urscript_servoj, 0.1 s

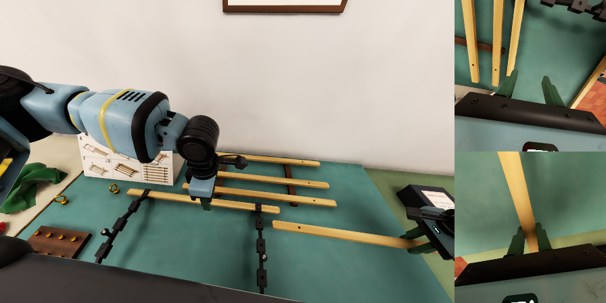R joints 113 87 -110 109 84 -72 -67, 374 -498 65, 0 1 -100, 100 -1 0, 23. L joints 126 30 -105 120 97 -76 -1, 383 92 173, -1 -1 -100, -100 -2 1, 50. Torso joints 447. Base. Head 8 44. Camera 172 11 564, 71 10 -69, 14 -99 0
servoj([1.9661, 1.5212, -1.9236, 1.8967, 1.4658, -1.2510, -1.1713]) # right
rq_move(201) # right
servoj([2.1933, 0.5234, -1.8379, 2.1029, 1.6931, -1.3344, -0.0129]) # left
rq_move(139) # left
set_torso([0.447])
set_base([0.000, 0.000, 0.0000])
set_head([0.1395, 0.7670])

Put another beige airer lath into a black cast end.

servoj([1.9489, 1.5103, -1.9312, 1.9170, 1.4467, -1.2295, -1.1343]) # right
rq_move(255) # right
servoj([2.1957, 0.4632, -1.8133, 2.0869, 1.7124, -1.3379, 0.0299]) # left
set_head([0.1425, 0.7654])
